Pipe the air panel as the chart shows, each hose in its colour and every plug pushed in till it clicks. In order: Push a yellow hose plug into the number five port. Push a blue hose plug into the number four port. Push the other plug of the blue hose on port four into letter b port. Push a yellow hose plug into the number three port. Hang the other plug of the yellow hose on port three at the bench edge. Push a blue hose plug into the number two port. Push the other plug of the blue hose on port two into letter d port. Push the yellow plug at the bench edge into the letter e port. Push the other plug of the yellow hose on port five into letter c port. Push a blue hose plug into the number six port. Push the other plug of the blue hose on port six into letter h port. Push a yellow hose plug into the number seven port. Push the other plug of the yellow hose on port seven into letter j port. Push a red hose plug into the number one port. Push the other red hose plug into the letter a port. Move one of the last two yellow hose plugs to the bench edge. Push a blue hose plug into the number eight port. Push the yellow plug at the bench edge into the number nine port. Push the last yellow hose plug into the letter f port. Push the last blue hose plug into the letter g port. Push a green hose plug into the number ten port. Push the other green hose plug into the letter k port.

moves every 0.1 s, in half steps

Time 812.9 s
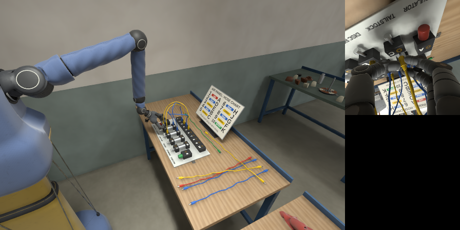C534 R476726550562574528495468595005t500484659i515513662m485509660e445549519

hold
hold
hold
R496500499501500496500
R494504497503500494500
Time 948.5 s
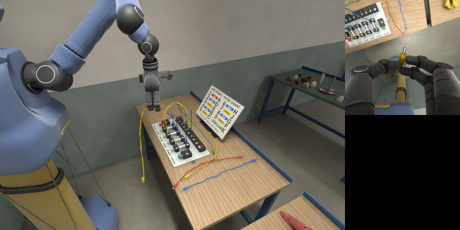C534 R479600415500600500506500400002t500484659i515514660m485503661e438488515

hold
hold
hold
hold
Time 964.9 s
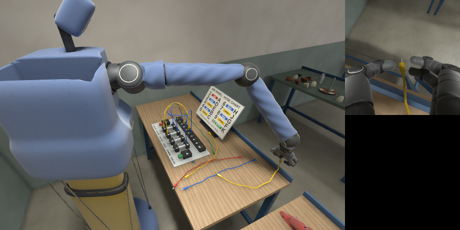C534 R687736458537584538565506424031t500473658i515526660m485526660e587579456

R490520494
R488526493503502499500
R489524495503502497500
R487520495
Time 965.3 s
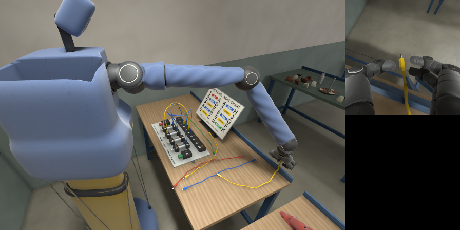C534 R686742457539584539564506423031t500473658i515526660m485526660e587583453

R491512496
R494504498
hold
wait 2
Rt500506500i500495500m500495500
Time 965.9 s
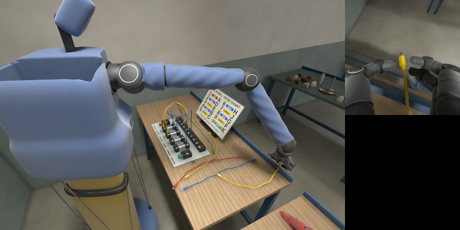C534 R685743456539584539564506423030t500473658i515526660m485526660e587584452

hold
Ri500495500m500495500
Rt500503500i500495500m500495500
Ri500495500m500495500
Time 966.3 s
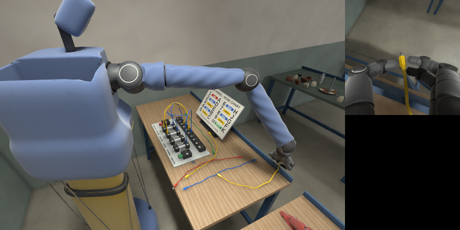C534 R685743456539584539564506423019t500479659i515520660m485520660e587584452

Rt500503500i500495500m500495500
Rt500503500i500495500m500495500
Rt500504500i500495500m500495500
Rt500504500
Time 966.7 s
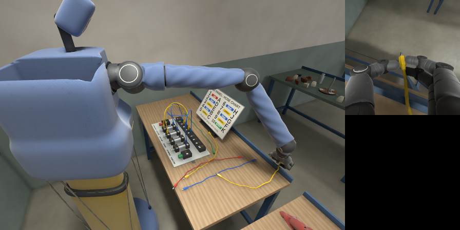C534 R685743456539584539564506423009t500482659i515514660m485514660e587584452

Rt500501500i500499500
Rt500506496i500494497m500494497
Rt500513491i500488493m500489493
Rt500514491i500486492m500489493
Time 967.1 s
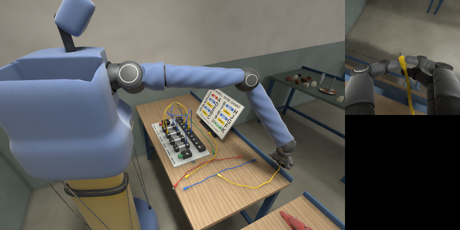C534 R685743456539584539564506423002t500485658i515514661m485505656e587584452

Rt500511493i500487493m500495497
Rt500511494i500487494m500498500
Rt500508496i500489495m500501502
Rt500506497i500490496m500502503
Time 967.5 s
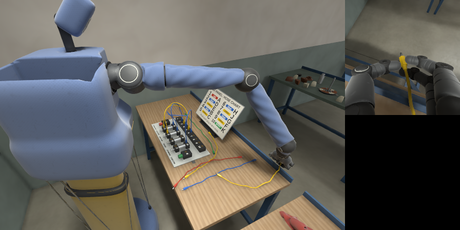C534 R685743456539584539564506423001t500486658i515515661m485503656e587584452

Rt500505498i500491497m500503503
Rt500504498i500492497m500503502
Rt500503499m500503502
Ri500494497
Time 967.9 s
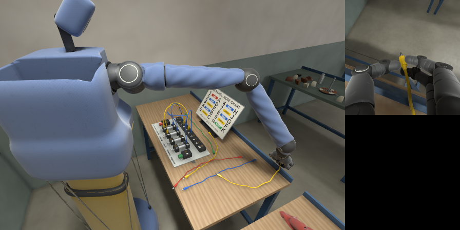C534 R685743456539584539564506423003t500485659i515514662m485506659e587584452

Rt500502499i500494498m500502501
Ri500495498
Rt500502499
Rm500501500
Rt500501499
hold
R497486501i500496498
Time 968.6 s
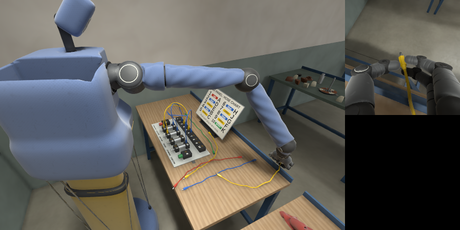C534 R685743456539584539564506423004t500484659i515513662m485508659e587584452

R500470500502500501500
R500448500501502503500
R499428497500504506500
R494406493499504508500
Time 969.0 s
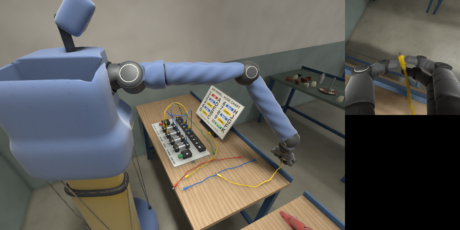C534 R685732456537584538562508422004t500484659i515513662m485508659e587578457

R485390485499506513500
R471384481500508515500
R456384480499508517500
R443394481499510519500
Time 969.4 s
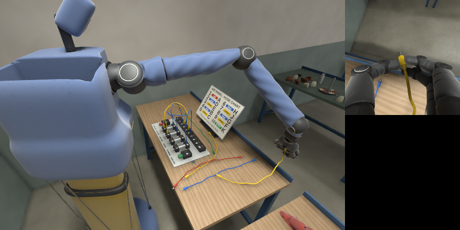C534 R678709452531588536556513418004t500484659i515513662m485508659e585562470

R432400482498510521500e482452553
R420412490497512523500e480454554
R410422497497512523500e478454554
R402430507497512523500e476454553
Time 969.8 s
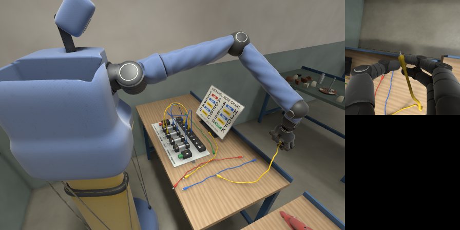C534 R662692451522592531546518413004t500484659i515513661m485508659e579549485

R397440513494512524500
R394450521494514524500
R392456526494514526500
R388464529494514526500e468466552
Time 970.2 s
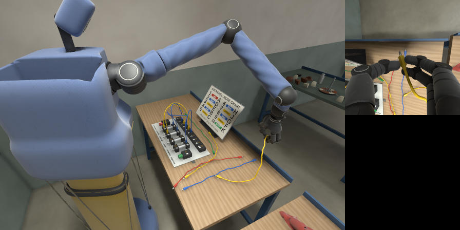C534 R643683455512596527536521409004t500484659i515513661m485508659e571537498

R389470532494514526500e465468553
R390476536492516525500e465456537
R390480541491516527500e464442524
R391486543491516527500e464454528
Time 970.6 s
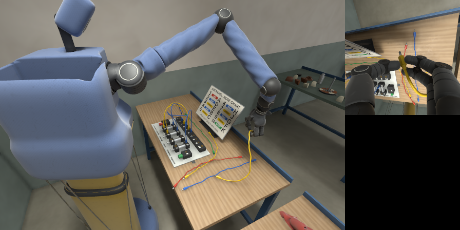C534 R620678463499598521522521405004t500484659i515513661m485508659e562526509

R390494545490516524500e464472539
R393504549490516524500e467468527
R396510556490516524500e472460510
R400518558488516523500
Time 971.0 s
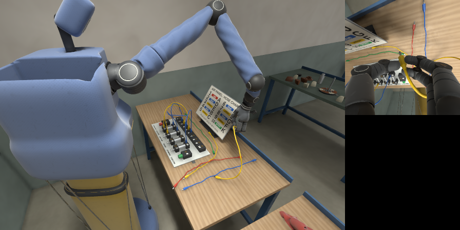C534 R596679475484598515506516401004t500484659i515513661m485508659e554517515

R401524561486514522500
R405534562486514522500e488494512
R410538566489514521500e499488493
R411542567488514519500
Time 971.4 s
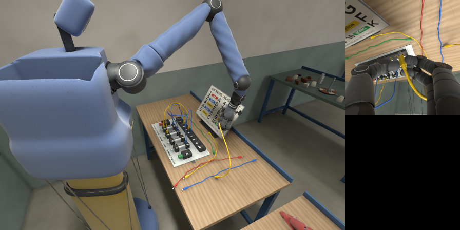C534 R576687488471595509493507400004t500484659i515513661m485508659e549512519

R412544565488514519500e507506494
R416546567487512516500e516508483
R416548567488512514500e519520491
R418552566488512514500e518538510
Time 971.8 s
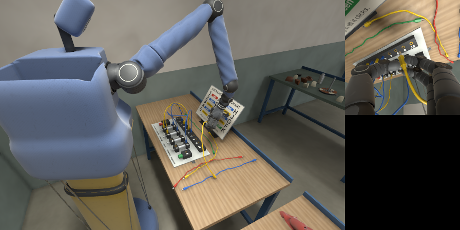C534 R559697502461592503484497401004t500484659i515513661m485508659e550513518

R418558566490512513500e534542486
R423564565490510513500e542548478
R426568562491508511500
R437568552492508510500
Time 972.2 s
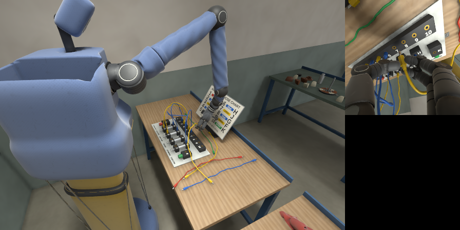C534 R543711516453588499478487403004t500484659i515513661m485508660e556523517

R451564540493506506500
R468556526497504503500e542566476
R482544512e540550467
R492526503500502500500e527534477
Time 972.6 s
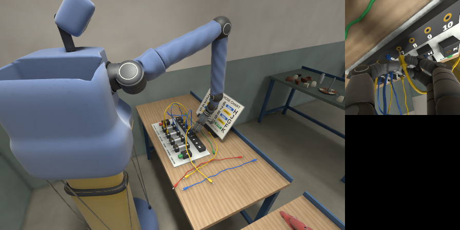C534 R537723521450587498476484404004t500484659i515513661m485508660e563534514

R496508498
hold
hold
hold
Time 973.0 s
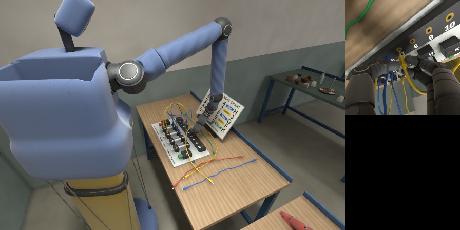C534 R537723521450587498476484404004t500484659i515513661m485508660e564536514

hold
R499498497
hold
hold
hold
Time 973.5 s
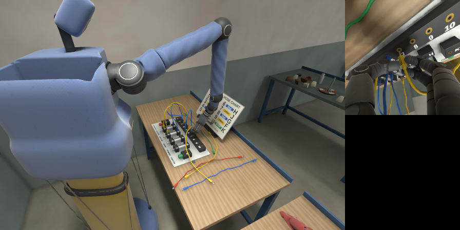C534 R537723521450587498476484404004t500484659i515513661m485508660e564536514

R497502501494500515500e535534458
R497508503490500530500e555566436
R498514504486500538500e555584436
R501512503486500533500e549590440
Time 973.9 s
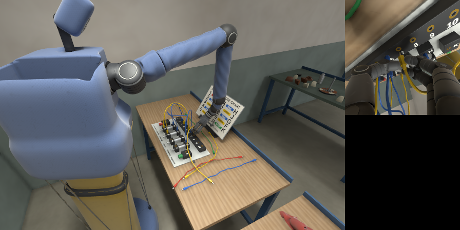C534 R537725522436577493479474406004t500484659i515513661m485508660e571545504

R498506504491500522500e534564454
hold
hold
hold
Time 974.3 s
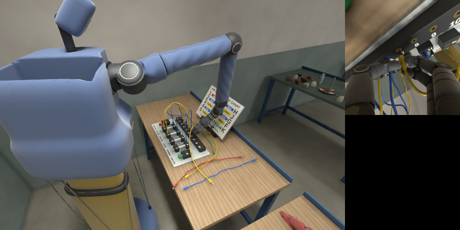C534 R537726522429570490482468407004t500484659i515513661m485508660e575552499

hold
hold
hold
hold
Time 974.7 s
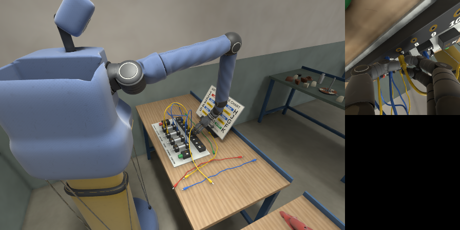C534 R537726522429570490482468407004t500484659i515513661m485508660e575552499

R501498498501500503500
R503502497
R502504496501500503500
R496504498
